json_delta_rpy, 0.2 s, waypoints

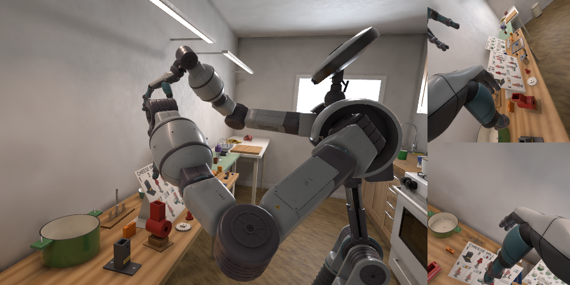R 777 -8 1402, 0 0 -100, 100 0 0, 119, tips 21 -14 152, 30 130 154, 6 130 155. L 653 234 1195, 24 1 -97, -35 93 -7, 74, tips 22 -11 153, 30 -105 155, 6 -105 154. Base. Camera 217 1044 1453, 27 -95 -17, -96 -28 4

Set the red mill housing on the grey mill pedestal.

{"right": {"position": {"x": -0.2, "y": -0.2, "z": -0.2}}, "left": {"position": {"x": 16.0, "y": -37.6, "z": -42.8}, "rotation": {"roll": 2.4, "pitch": -2.7, "yaw": -14.6}, "grip": 0.54, "thumb": {"thumb_x": 0.0, "thumb_y": -1.0, "thumb_z": 0.0}, "index": {"index_x": 0.0, "index_y": 1.0, "index_z": 0.0}, "middle": {"middle_x": 0.0, "middle_y": 2.0, "middle_z": 0.0}}, "base": {"forward": 0.0, "left": 0.1, "turn_left": 0.0}}
